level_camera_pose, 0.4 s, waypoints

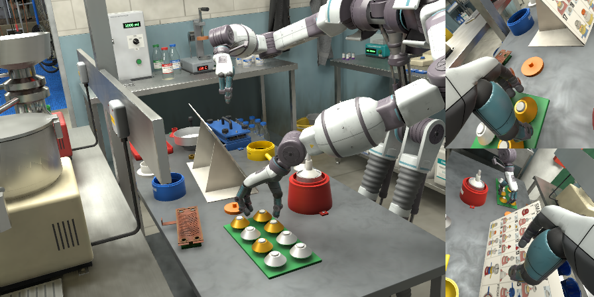R -15 414 1769, 0 100 0, -11 0 -99, 26, tips 22 26 153, 22 90 155, 9 54 92. L 62 668 1272, 0 100 0, 92 0 -40, 69, tips 21 -13 153, 34 -103 154, 9 -103 154. Base. Camera 716, -3 34 94, 100 9 0
R496603692500600500489500401026t500500500i500500500m500500500 L516667568500600500592500460069t500500500i500500500m500500500 B500500500

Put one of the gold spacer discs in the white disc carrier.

R496604692500600500489500401027 L515672568500600500592500460069
